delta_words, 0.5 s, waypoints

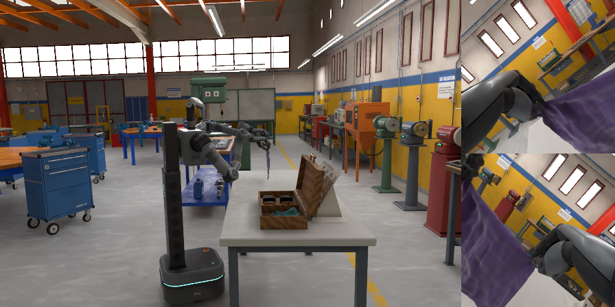R 258 354 2532, 48 88 6, 87 -48 10, 0, tips 18 44 121, 25 58 124, 6 54 122, -14 43 56. L 275 314 2765, 50 87 -7, -85 50 13, 0, tips 17 -47 120, 24 -55 124, 6 -53 123, -14 -43 56. Base. Camera 1429, 0 15 99, 100 3 0

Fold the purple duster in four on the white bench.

R left 3 down 13 near 1 tipleft 2t502517492i499487495m500494497r500499501 L left 3 down 15 tipleft 1t503485493i499510496m500507496r500501500 B500500500
